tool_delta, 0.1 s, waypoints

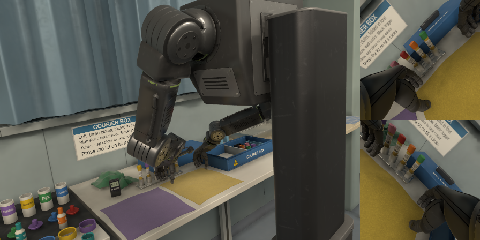R 55 449 1173, 0 100 -1, -69 0 72, 38, tips 13 14 104, 17 65 105, 3 65 105, -10 66 102, -23 68 92. L -93 447 1055, 0 100 0, 56 0 -83, 38, tips 13 -14 105, 18 -65 106, 3 -65 105, -10 -66 102, -23 -68 92. Base. Camera 473, -2 19 98, 99 10 0

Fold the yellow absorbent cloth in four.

R500501501500500500502t500499500i500501500m500500500r500500500l500500500 L500499501500500500501t500501500i500499500m500500500r500500500l500500500 B500500500
